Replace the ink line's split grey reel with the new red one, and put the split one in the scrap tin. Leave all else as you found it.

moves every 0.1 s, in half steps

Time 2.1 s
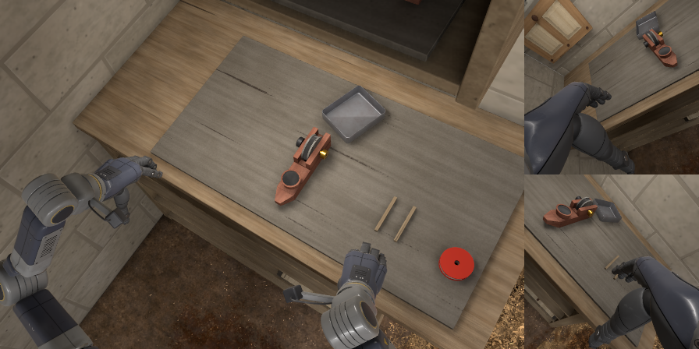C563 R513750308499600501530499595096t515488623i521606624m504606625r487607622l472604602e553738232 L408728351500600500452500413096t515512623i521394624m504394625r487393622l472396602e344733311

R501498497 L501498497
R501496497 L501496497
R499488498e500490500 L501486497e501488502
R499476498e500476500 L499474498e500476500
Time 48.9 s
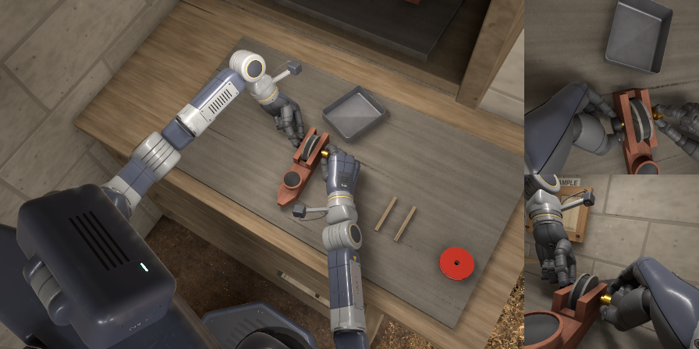C563 R505777394477560577536432564010t515528624i515561626m507545562r490543556l478542551e511768260 L487778406521556420466427440012t516472625i516435626m507455562r490458556l478458551e407742380

R501502497
R499500498500500500500
R499500498
R503498496493502504500t501513497i502488496 L493498499509500495500t499487497i501513496r500499499
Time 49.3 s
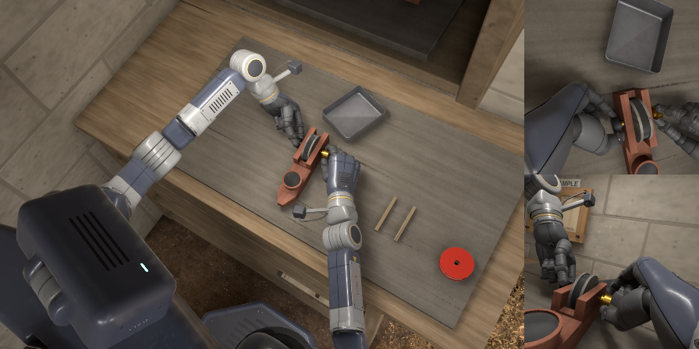C563 R505778394477560576536432564010t515528624i515561626m507545562r490543556l478542551e510769260 L487778406521556420466428440012t517472625i516435626m507455562r490458556l478458551e407742381

R511496494482502510500t501512497 L486496503521502488500t499489497i501512497e463522491
R516496491475502516500t501511497i502490497 L478496505532502483500i501511497e446534481
R519498489466502521500 L473496506538502477500t499490497e442542470
R520500491460502522500t501510498i501491498 L473496506539500476500
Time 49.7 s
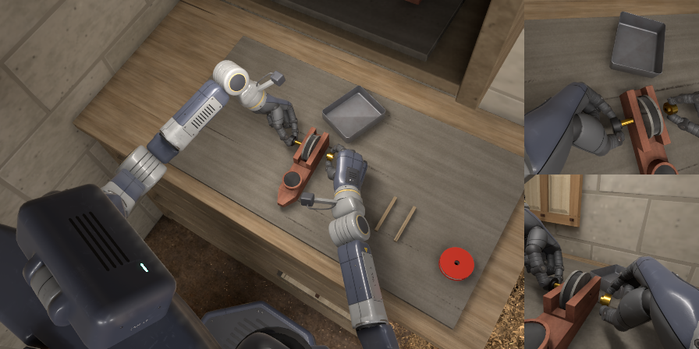C563 R509778392469572562545453576010t515528624i516562626m507545562r490543556l478542551e526759262 L483778408530571436456450425012t516472624i515435626m507455562r490457556l478458551e397749376

R518504492458502523500 L473496506541500475500t499491498i502510497
R518508495459500525500 L473496506541502475500
R518510495459500525500 L472496506541502475500
R516510496463500520500 L475500505537502475500
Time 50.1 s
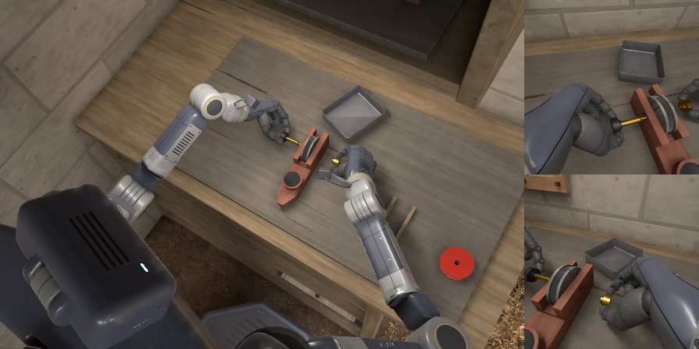C563 R512780390457580541551484585010t515528624i515562626m507545562r490543556l478542551e545736272 L478778411542580457450481416013t515473625i516435625m507455562r490457556l478458551e386760363

R513510495472500515500 L479504503530502476500i501509498
R511512494485500510500 L485510501516500480500
R506516494494500506500 L491518500502498483500
R504516495 L497524499494500485500
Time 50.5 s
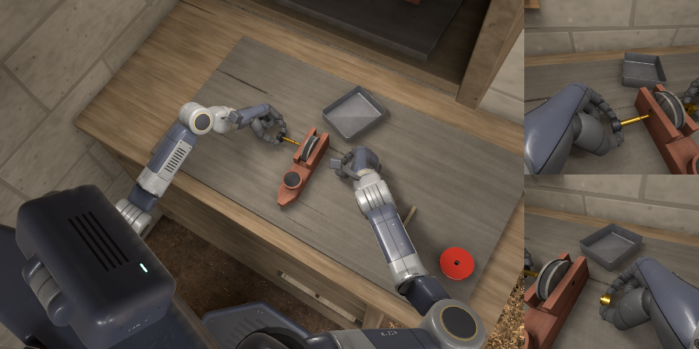C563 R514784389450582530551500586010t515529624i515562626m507545562r490543556l478542551e549726277 L475781412555577468449501414013t515473625i515435626m507455562r490457556l478458551e384767351

R503514496t501509498i502491497 L501522497492500486500
R501508497t501504499i501496499 L503520496493500488500
Rt499500500i500501500 L503516496494500489500t500492498
Rt499499500i499502500 L501510497494500494500t500496499i501504499e496500502
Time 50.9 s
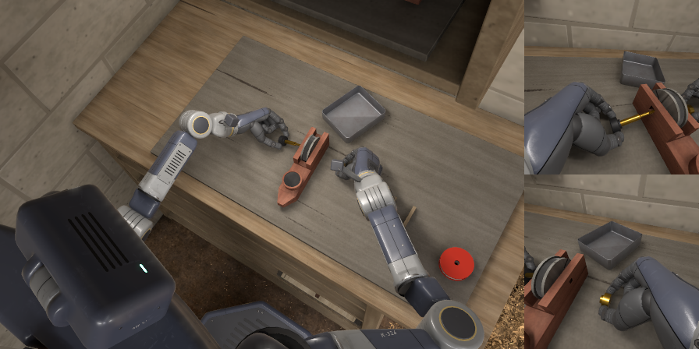C563 R515785389450581530551500586012t516527624i516564626m507545562r490543556l478542551e549726277 L476785412562570464449501414013t515473625i515435626m507455562r490457556l478458551e384768347

Rt499497500i499503500 Lt500501500i500499500
Rt499496500i499503500 Lt500502500i500498500
Rt500492500i500509500m500499503r500499502l500499502 L501500497t500503500i500497500
Rt500495500i500507499m500499504r500499503l500499503 Lt500504500i500496500
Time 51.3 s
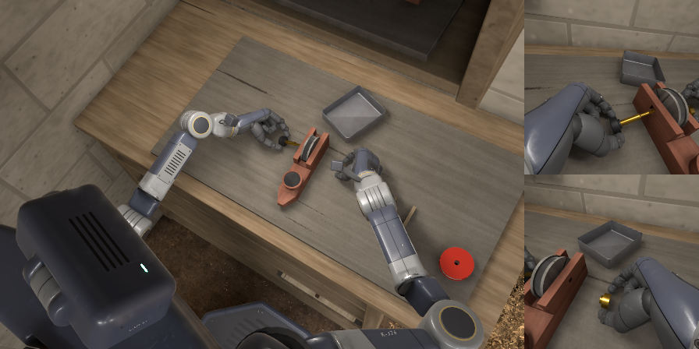C563 R515786389450582530551500586021t515521624i515570626m507544564r490542557l478541552e549726277 L476785411562569463449500414017t515475625i515432626m507455562r490457556l478458551e384768348

Rt500498500i500504499m500498507r500498507l501498506 Lt500505500i500494500m500501503r500502502l500501502
Rt500501500m499499507r500499506l500499504 Lm500501506r500501504l500501503
Rm499500506l500500502 Lm500500507r500503505l501503504
Rm500501504r500500502l500500502 Lm500500506r500501506l501501505
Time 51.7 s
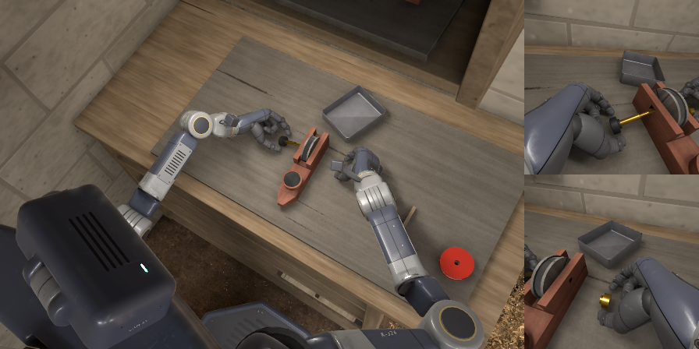C563 R515786389450581530551500586022t515521624i515573625m506543572r490541563l478540556e549727277 L476785411562569463449500414023t515480625i515426626m507456569r490460560l479461555e384768348

Rm500500502r500500502 Lm500500506
Rm500501502r500500502 Lr500500504l500500503
Rr500500502l501500502
Lr500500502l500500502
hold
Ri500499500l500499501
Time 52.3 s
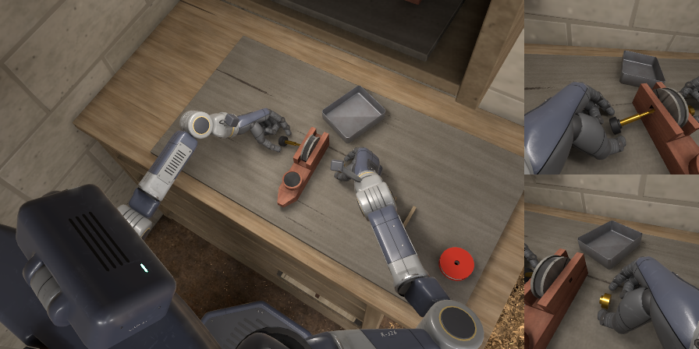C563 R515786389450581530551500586022t515521624i515573625m506544574r490540566l479540559e549727277 L476785411562569463449500414023t515480625i515426626m507456574r490460566l478461559e384768348

L494492501502502499500
L489484504504504500500t500499500i500501500
L489474504510510501500t500497499i500503499
L496464500518518504500t500492499i500508499m500500498r500500498l501500498
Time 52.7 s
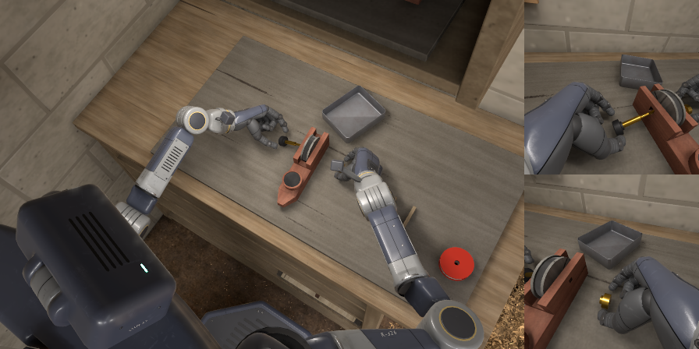C563 R515786389450581530551500586022t515521624i515572625m506544574r490540566l479539560e549727277 L474781412559572464444505417021t515478624i515428625m507456574r490460566l478461559e383767349

L505460493529530507500t500498500i500502500m500500501r500500501l501500500
L515456485537538509500t500495499i500504499m500500499r500500499l500500499
L520456482541542512500t500499500i500501500m500500501r500500501l500500501
L519458480542542511500t500501500i500499500
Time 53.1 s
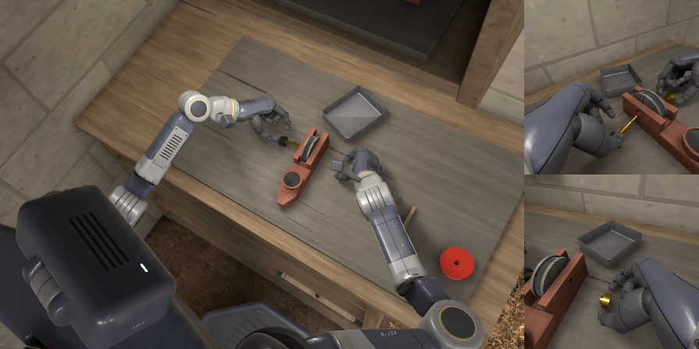C563 R515786389450582530551500586022t515521624i515572625m506544574r490540566l479539560e549727277 L477773410543586471422520441014t515473624i515432625m507456573r490460565l479461559e382763358

L519460480542542509500t500503501
L521466480540542510500e503466546
L523472476539542508500e506466545
L528480473539542508500
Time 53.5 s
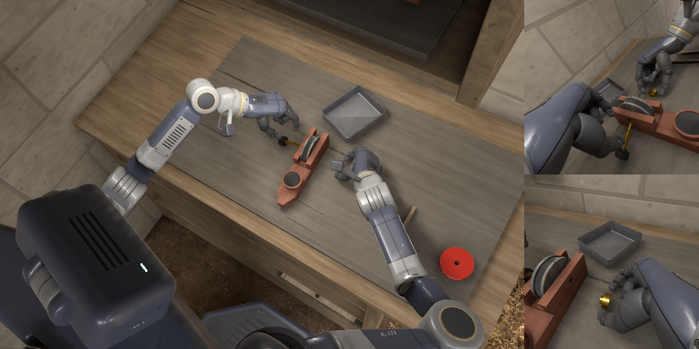C563 R515786389450581530551500586022t515521624i515572625m506544574r490540566l479539560e549726277 L481767407531594486408526472018t515476624i515430625m507456574r490460566l479461559e383756367

L532484471540540510500
L533488468540540510500
L535488467542542509500
L534490466542542509500
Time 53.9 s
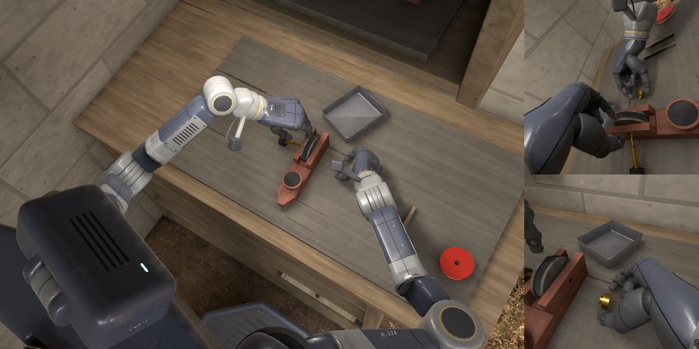C563 R515786389450581530551500586022t515521624i515572625m506544574r490540566l479539560e549727277 L489764400522597511403520515018t515476624i515430625m507456574r490460566l479461559e387751374

L529494470542542509500
L521500477540542510500
L514506483534536509500e512476521
L506510490529528507500
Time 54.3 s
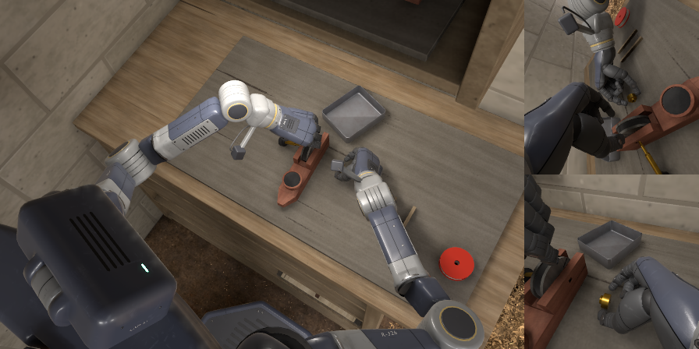C563 R515786389450581530551500586022t515521624i515572625m506544574r490540566l479539560e549727277 L494764397521592532411504546018t515476624i515430625m507456574r490460566l479461559e391745379

L500508496518518504500
hold
L497500499500502500500
hold
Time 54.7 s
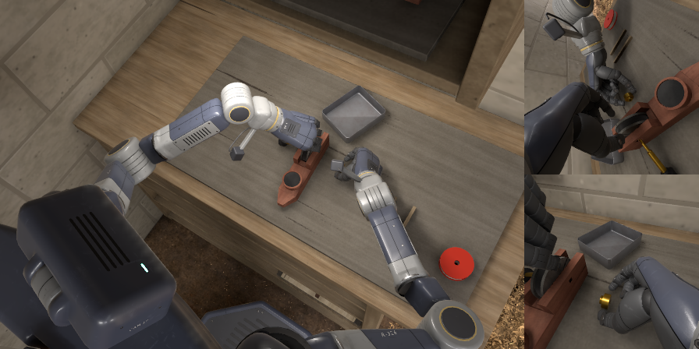C563 R515786389450581530551500586022t515521624i515572625m506544574r490540566l479539560e549727277 L494765397522591535414500552018t515476624i515430625m507456574r490460566l479461559e391744380

hold
L498508501
L501522506t500498500i500499501
L503528510t500494500i500503501
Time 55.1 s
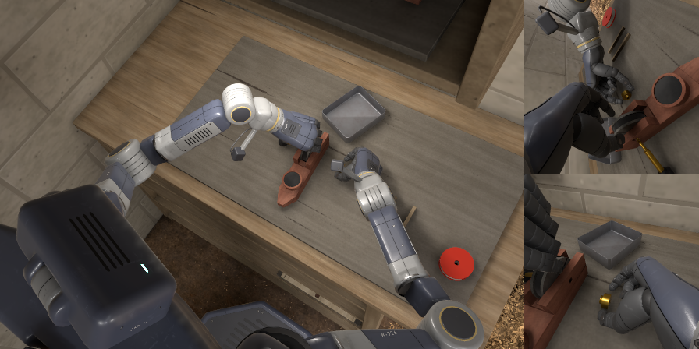C563 R515786389450581530551500586022t515521624i515572625m506544574r490540566l479539560e549727277 L494769398522591535414500551017t515475625i515429626m507456574r490460566l479461559e391745379

L504524507
L502514504t500495500i500506500
L500504500501500502500t500496500i500507500
Lt500496500i500507500
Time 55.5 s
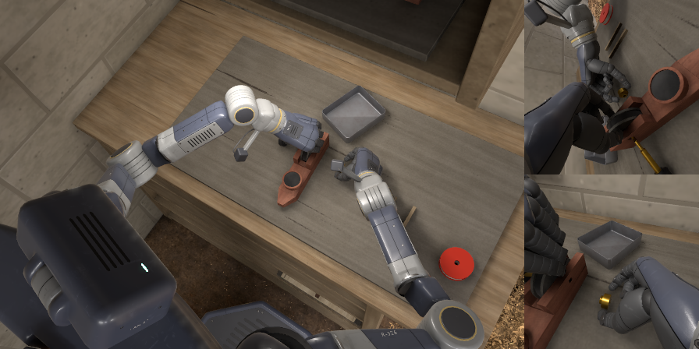C563 R515786389450581530551500586022t515521624i515572625m506544574r490540566l479539560e549727277 L495771399521591535414500551008t515469625i515436626m507456574r490460566l479461559e392746379

Lt500495500i501507500
Lt500496499i500506498
Lt501489497i502512496m500500498r500500498l500500498
Rt500499500i500501500 Lt502483494i503517493m500500497r500500497
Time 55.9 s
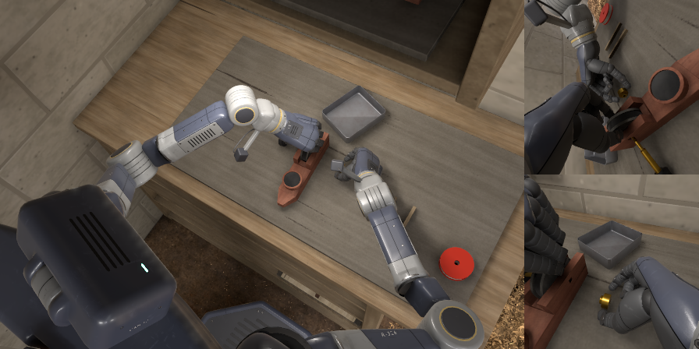C563 R515786389450581530551500586022t515521624i515572625m506544574r490540566l479539560e549727277 L495771399521591535414500551006t515469625i516439626m507456573r490460565l479461558e392746379

R503492494t500493500i500507500 L499492498t502482493i503517493m500500497l501500497
R510482490499502498500t500497500i500503500 L499478498t502481493i503519493m500500497r500500497
R524474473499508498500t500492500i500507500 L499462498t501481494m500500497r500500497l501499498
R538470454497516499500t500486500i500513500e511492450 L499448498t501482495m500500497r500500497l500500498
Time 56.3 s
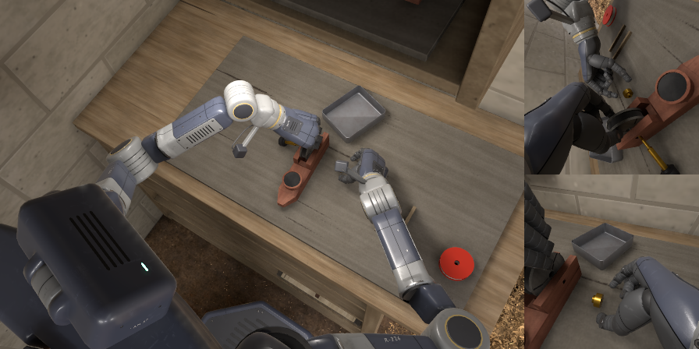C563 R519782385452582531555500583032t515515625i515579625m506544574r490540566l479539560e550725273 L495766399521591535414500551005t516468624i516439626m507456569r490460561l479460556e393744380

R553468434495524498500t500479500i500521500e511492432 L499436498t501482494m500500497r500500497l500500498
R562468422494530497500i500516500e507498421 L499432498
R566472416493532495500e500500418 L519448514509504509500m500500497r500499497l500499498
R566476416493534495500e495500421 L553474542527510520500
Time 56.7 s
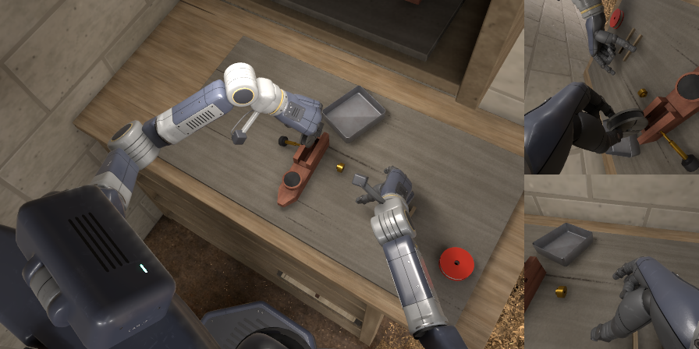C563 R533775368463585537573502569060t515496624i515598626m506544574r490540566l479539560e551725256 L498754402518590540416493553005t515468624i516439626m507456565r491459558l479460553e397736385

R567482415494534497500e491496425 L576498559538516527500t502482494m500500497l500499498
R569490414494534497500e487496427 L582516562542518531500
R570496411493534495500e483496432 L577528561544518531500m500499498r499499499l500499499
R568498412491534496500e481498437 L567540555543518529500
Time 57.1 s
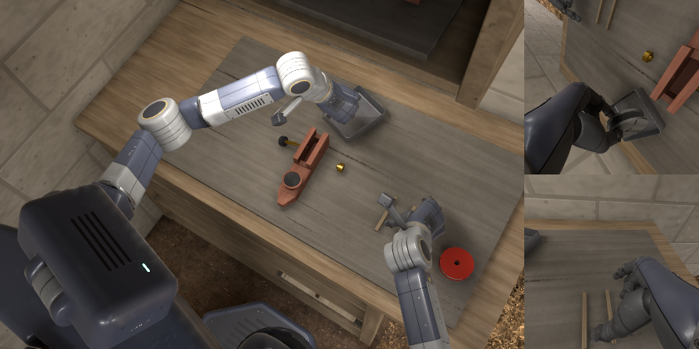C563 R550774349476588541588502547061t515495624i515598626m506544574r490540566l479539560e548725238 L515758417505576565429457556006t515468624i516439626m507455563r490459557l478459552e419720388

R566498413491534496500e479498441 L553542546540516526500
R566500416493534495500e477496446 L541538537533514523500r500498499
R564502417493534495500e478494453 L524526523522510515500
R560504422494534497500e480498463 L508510510
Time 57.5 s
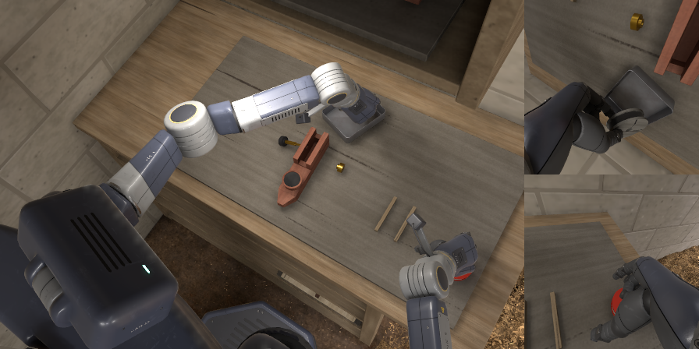C563 R564774333488590541597501525061t515495624i515598626m506544574r490540566l479539560e543724225 L523764424500563578441437551006t515468624i516439626m507455562r490457556l478458551e435715381

R547510440494532497500e484510479
R527514462494526497500e492516498 L496500500
R513512482496516497500e498512505
R503506494
